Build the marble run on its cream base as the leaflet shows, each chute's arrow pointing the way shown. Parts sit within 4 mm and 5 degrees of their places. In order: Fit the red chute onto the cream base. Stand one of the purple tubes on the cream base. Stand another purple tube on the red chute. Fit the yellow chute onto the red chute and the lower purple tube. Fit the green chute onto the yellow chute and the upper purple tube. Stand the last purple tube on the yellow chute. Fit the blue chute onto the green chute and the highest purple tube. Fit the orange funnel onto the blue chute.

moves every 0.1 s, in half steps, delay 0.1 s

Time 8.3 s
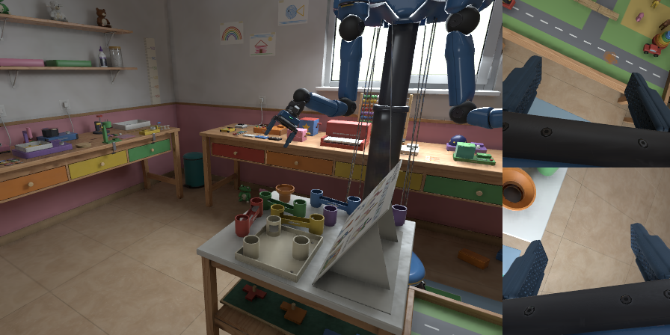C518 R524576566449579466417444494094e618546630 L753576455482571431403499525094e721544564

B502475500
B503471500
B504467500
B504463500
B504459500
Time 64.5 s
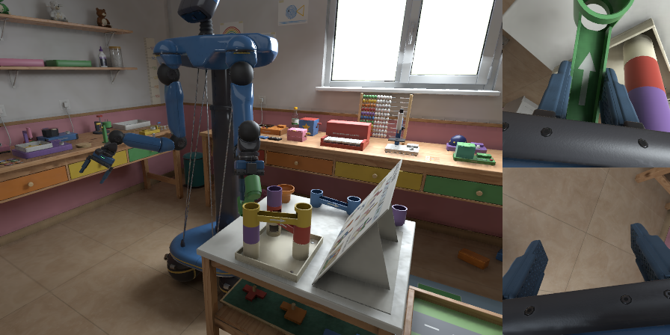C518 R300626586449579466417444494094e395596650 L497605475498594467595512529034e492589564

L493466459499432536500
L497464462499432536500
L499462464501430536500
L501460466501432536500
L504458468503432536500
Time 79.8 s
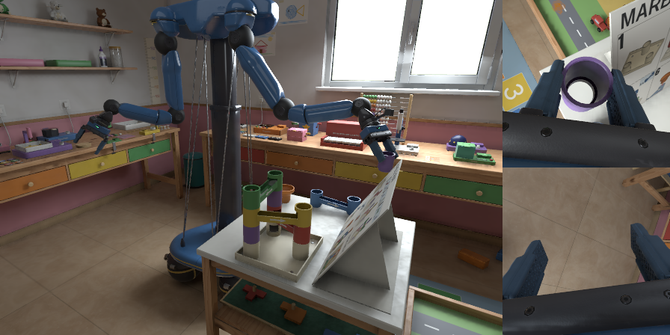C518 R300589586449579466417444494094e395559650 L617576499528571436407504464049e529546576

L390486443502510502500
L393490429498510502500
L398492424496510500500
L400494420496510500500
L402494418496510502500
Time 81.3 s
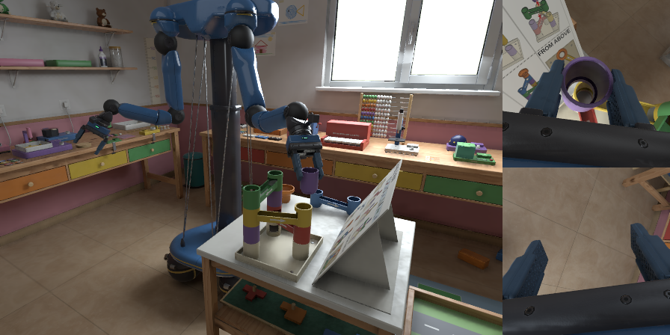C518 R300589586449579466417444494094e395559650 L539574440509566425401500488049e505547557

L494510496
hold
hold
L500506502
L500514502
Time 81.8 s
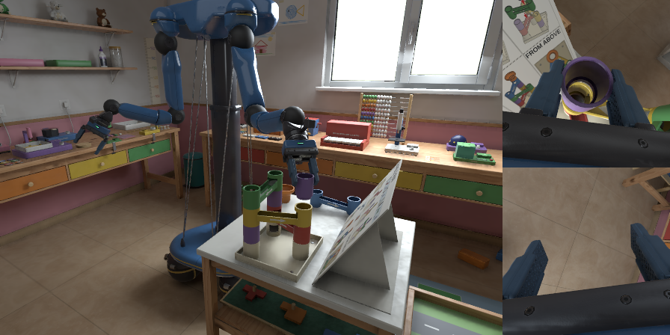C518 R300589586449579466417444494094e395559650 L538576438508566425401500489049e505547557

L500524500
L502530500
L502524500
L500514502
L500510502
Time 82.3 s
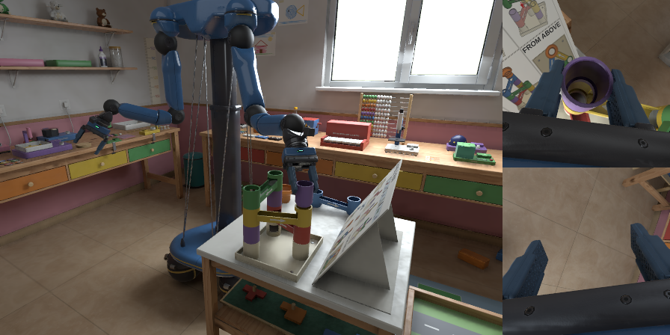C518 R300589586449579466417444494094e395559650 L538582438508565425401500489049e504547557

L498512500
L500510500
L500514500
L500518500500500500500
L500520500
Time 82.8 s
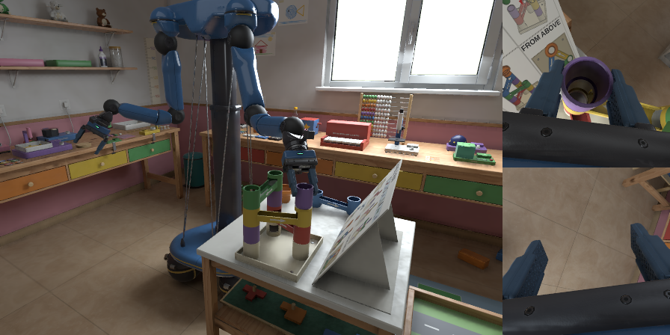C518 R300589586449579466417444494094e395559650 L538584439509565424401500489049e504547557

hold
L500516498
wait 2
L500510498
L500504498502500500519
hold
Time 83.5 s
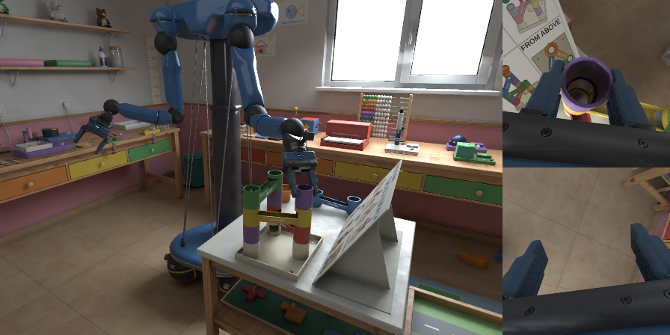C518 R300589586449579466417444494094e395559650 L538585439509565424401500489049e504547557

hold
hold
hold
hold
hold
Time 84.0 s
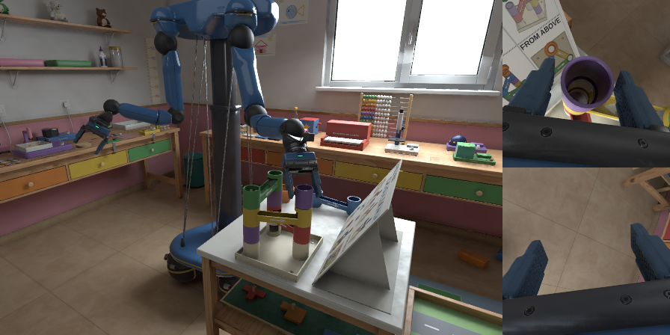C518 R300589586449579466417444494094e395559649 L538585438509565425401500489068e504547557

hold
L500488506
L499474514502502498500
L499462532507508492500
L500454552509518485500
L511464569516528477500
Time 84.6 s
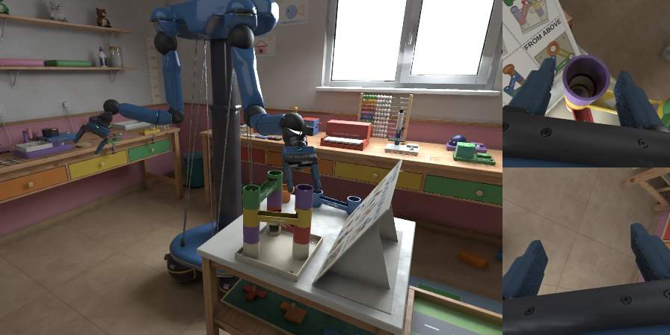C518 R300589585449579466417444494094e395559649 L538579443508567426400505493068e504549562

L524482580522536470500
L538506583527544464500
L550526582529550462497
L558536581529554462500
L560538579529556464500
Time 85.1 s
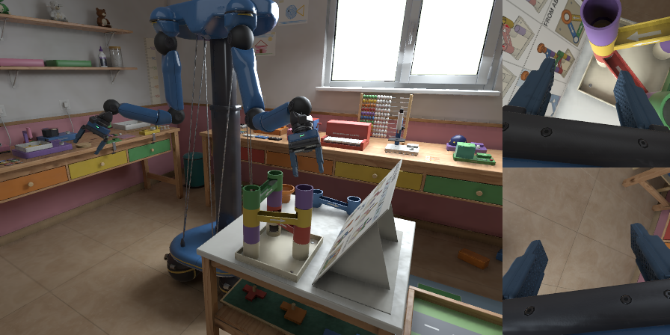C518 R300589586449579466417444494094e395559650 L547579466505581441412532536068e507551568

L560540579531556466500
L558540579530558470496
L558540579528560474500
L558542577528560476500
L558542577528562478500
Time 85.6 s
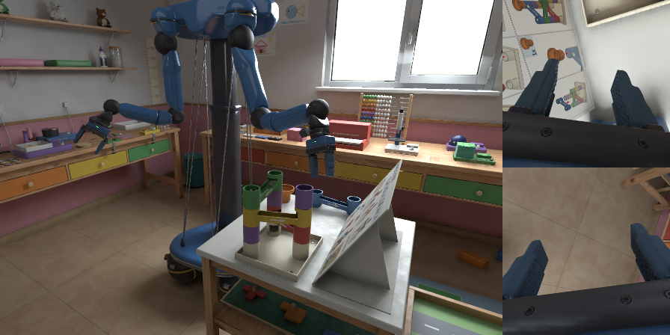C518 R300589586449579466417444494094e395559649 L563590488503593463458535584061e513551570

L558542577527562482500
L558544577527562486500
L556548577527562490500
L555552572527562492500
L549558568525558494500
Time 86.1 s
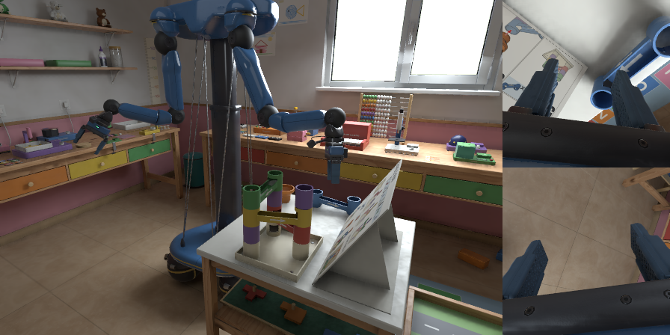C518 R300589586449579466417444494094e395559649 L579603509501599487518512598061e521548570

L534560553518544497500
L519558538512530499500
L508544521506516498500
L501528508
L500512502500500500500
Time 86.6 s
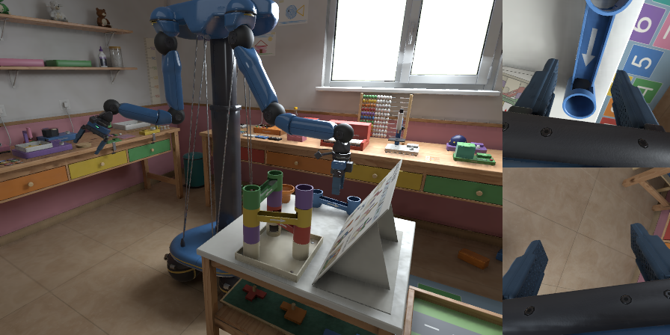C518 R300589586449579466417444494094e395559649 L586618520500600500547500588061e525546570

hold
hold
L498500500
hold
hold
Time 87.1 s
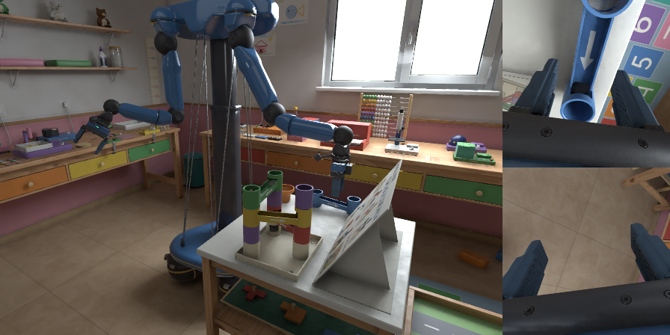C518 R300589586449579466417444494094e395559650 L586619521500600500547500588061e525546570

L500504502
L500514504500502500500
L498534504
L494552504500502500500
L492556503
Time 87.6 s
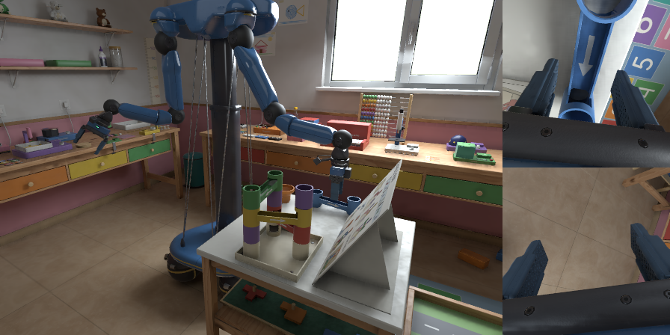C518 R300589586449579466417444494094e395559650 L585626521500600500548500587061e525546570

L494550504500502498460
L496534504500500498460
L498520502500500500460
L498510502
L500502502500500500460
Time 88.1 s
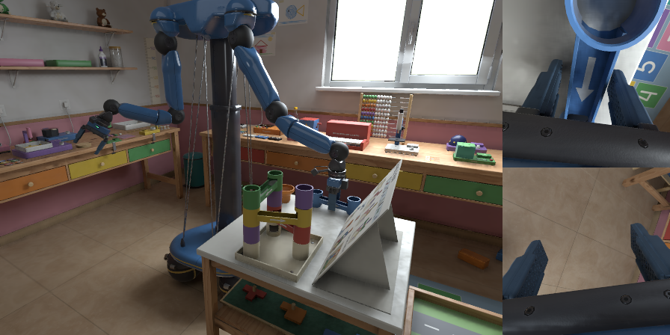C518 R300589586449579466417444494094e395559649 L584635522500600500549500587045e527544568

L500500500500500500461
L500500500
hold
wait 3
L500490500
L498478500500502500500
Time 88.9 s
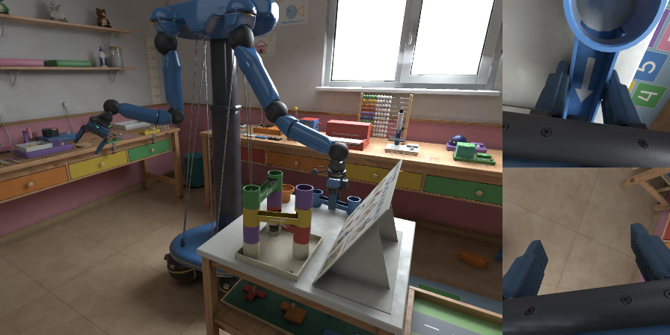C518 R300589586449579466417444494094e395559650 L584634522500600500549500587038e526545568

L492458499498510498500
L486438495498522498500
L477424488500540496500
L472418478500556496500
L469422465498566496500
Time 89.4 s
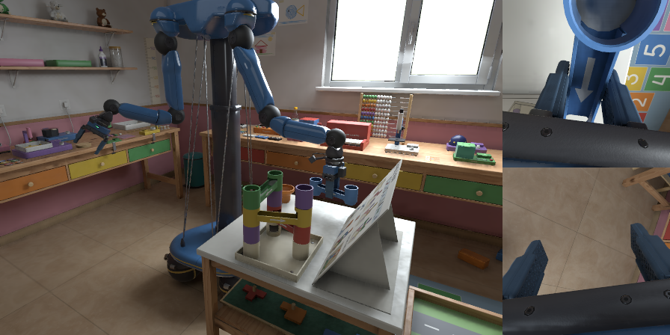C518 R300589586449579466417444494094e395559650 L580619520503600499568499573038e520549572

L470430453498570496500
L472440448500572498500
L474444442500572498500
L473448440500572498500
L473450440498574496500
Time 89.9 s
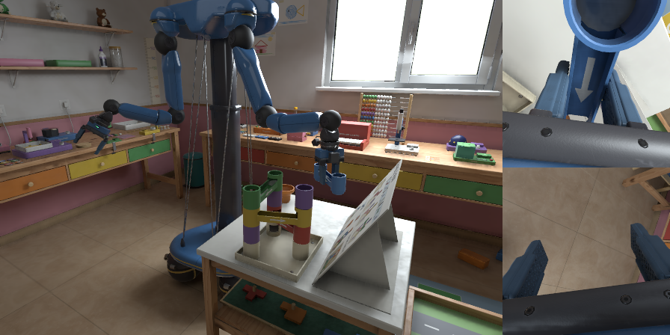C518 R300589586449579466417444494094e395559650 L571600504504600495600496507038e516548567

L473450440498572498500
L471450440498572498500
L470452442498574498500
L470452442498574498500
L470452442498572500500
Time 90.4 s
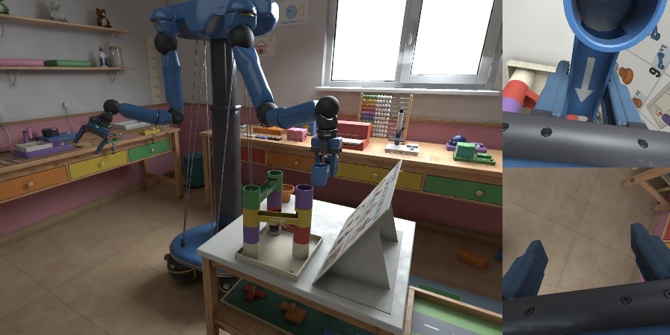C518 R300589586449579466417444494094e395559650 L563586488502600491580493440038e517543557

L470454442498572500500
L468456443498574500500
L466458445498574500500
L464462447498574498500
L464466449498574498500
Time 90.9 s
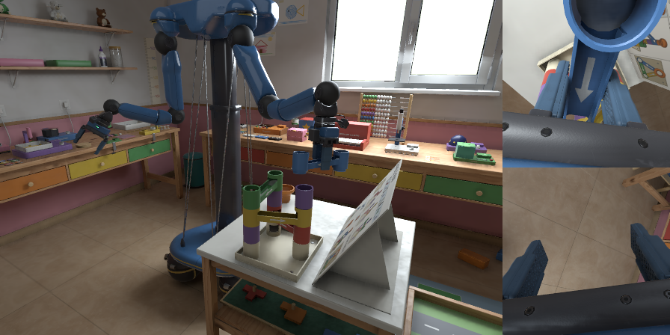C518 R300589586449579466417444494094e395559650 L554575472496599491520492402038e519534545

L460474453500574496500
L453480456500574494500
L451484460500576494500
L449488466501576492500
L446492476501572492500
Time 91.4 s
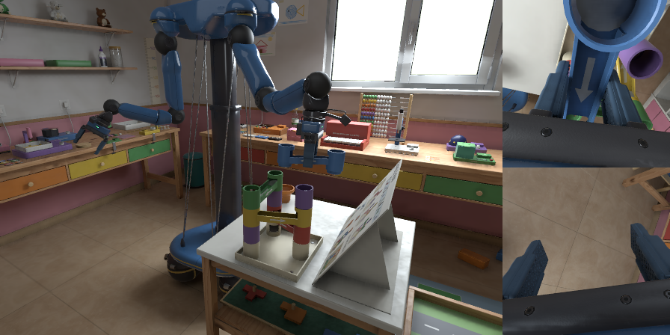C518 R300589586449579466417444494094e395559650 L541569460496600495450494414038e514527535

L445494484502568494500
L450496492504558494500
L460500499504544496500
L476506502502528498500
L488510503502516498500
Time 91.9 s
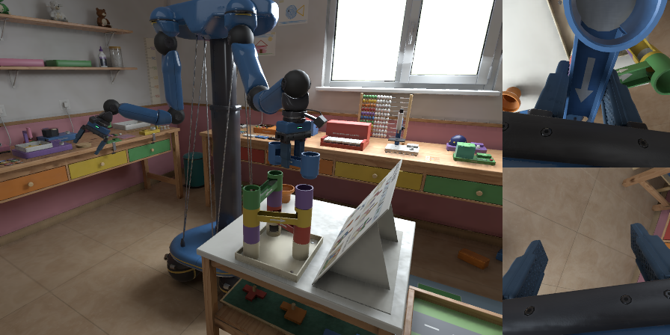C518 R300589586449579466417444494094e395559650 L529569457499600500415499448038e508527533

L494508502
hold
L500498500498500500500
hold
L500500502500500500500
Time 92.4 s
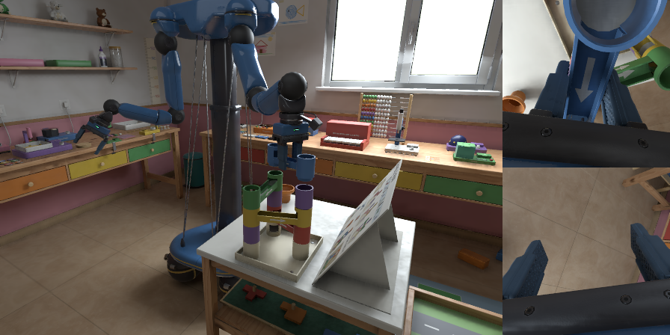C518 R300589586449579466417444494094e395559650 L529570457500600500413500450038e507527533

hold
hold
L500506500
L500514500
L500524500
L500530500
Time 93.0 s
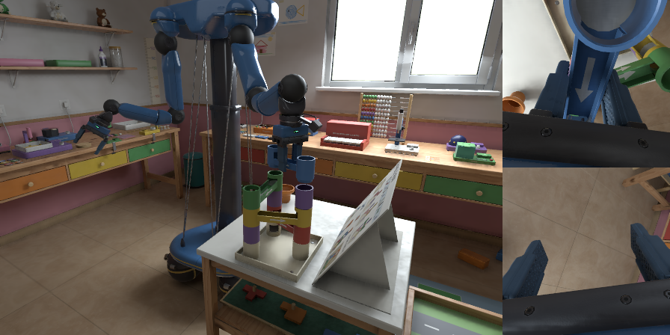C518 R300589586449579466417444494094e395559650 L528573458500600500413500450038e507528533

L500526500
L500516500
L500510500
L500510500
L500512500
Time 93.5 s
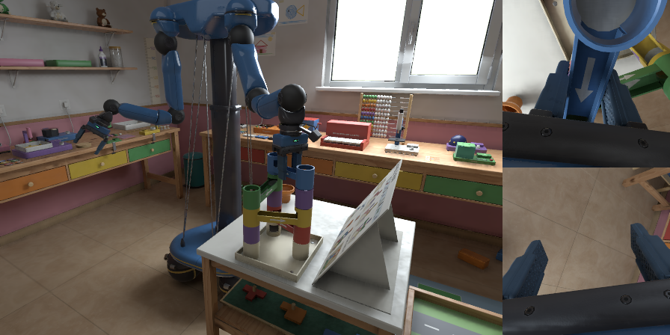C518 R300589586449579466417444494094e395559649 L528579457500600500413500450038e507529534

L500512502
L500516502
L500522502
hold
hold
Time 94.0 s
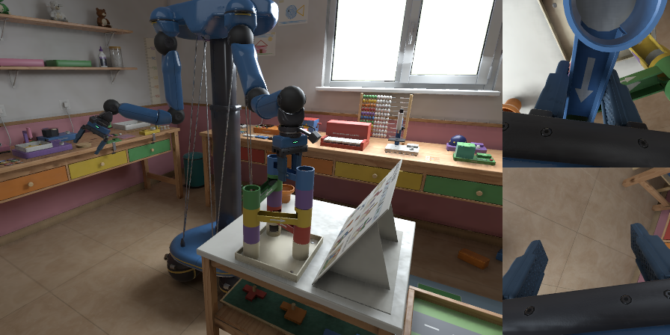C518 R300589586449579466417444494094e395559650 L529580457500600499413500450038e507529534

L500512502
L500506502504500500517
L500504502
hold
hold
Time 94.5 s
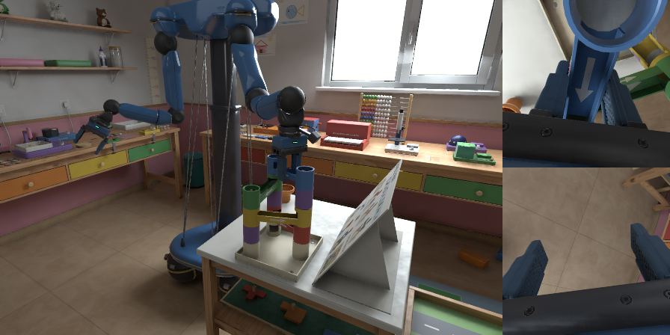C518 R300589586449579466417444494094e395559650 L528580458500600500413500450048e507529534

hold
hold
hold
hold
L500488500
L500474500496498500500
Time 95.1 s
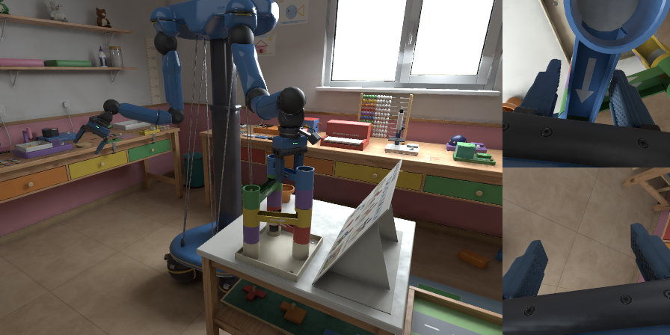C518 R300589586449579466417444494094e395559649 L528580458500600500413500450055e507529534

L502454500488492495500
L506440506483486491500
L513444517479480488500
L522460528479474486500
L534486549481464484500
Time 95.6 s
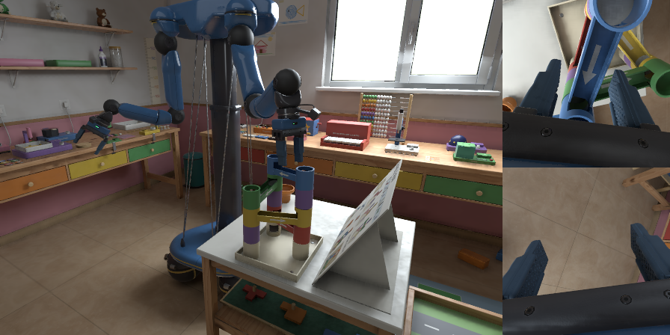C518 R300589586449579466417444494094e395559649 L531566461511598485422499437055e505537542

L545508572485458483508
L545526590491456481500
L538536601496454480524
L524544606498454480500
L510550607500454478522
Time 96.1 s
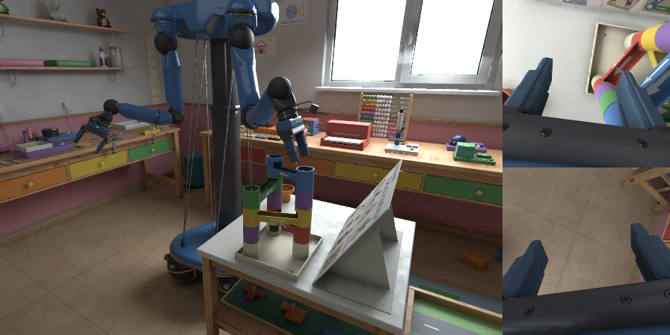C518 R301589586449579466417444494094e395559649 L541573486535593486455503411079e499551564

L498556606502456476500
L490560604502460476500
L482562601500462476500
L478564599500464474500
L478566597498466474500
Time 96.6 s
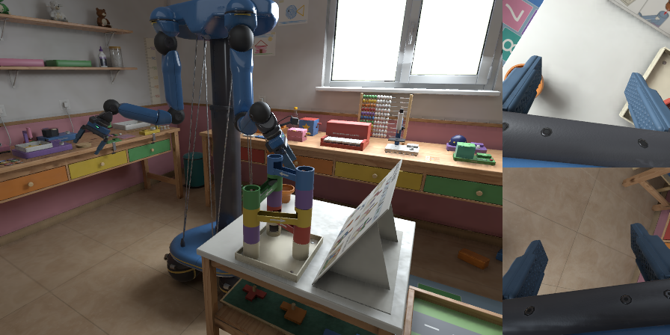C518 R300589586449579466417444494094e395559649 L538589514558581504494509401094e490558589

L481568595496468474500
L483568589494472473500
L488570579494478477500
L495566562493484483500
L503556542495490490500
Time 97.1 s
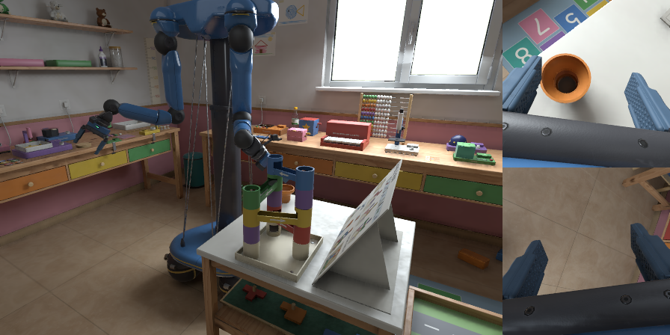C518 R300589586449579466417444494094e395559649 L534608537573567515519501402094e488559608

L504542522498494496500
L505526508
L504512502
hold
hold
